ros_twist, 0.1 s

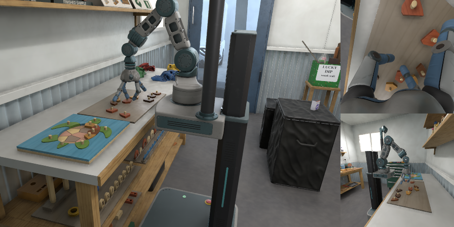R 413 -138 873, 0 0 -100, 96 -29 0, 27, tips 0 -22 158, 124 0 139, 0 23 158, -124 0 138. Base. Camera -183 1101 1309, 26 -89 -36, -96 -29 3

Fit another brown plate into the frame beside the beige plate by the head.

twist: {linear: {x: -0.039, y: -0.229, z: 0.000}, angular: {x: 0.02, y: -0.01, z: -0.45}}
gripper: {position: 0.027}
thumb: {thumb_x: 0.000, thumb_y: 0.000, thumb_z: 0.000}
index: {index_x: 0.000, index_y: 0.000, index_z: 0.000}
middle: {middle_x: 0.000, middle_y: 0.000, middle_z: 0.000}
ring: {ring_x: 0.000, ring_y: 0.000, ring_z: 0.000}
cmd_vel: {linear: {x: 0.000, y: 0.000}, angular: {z: 0.00}}
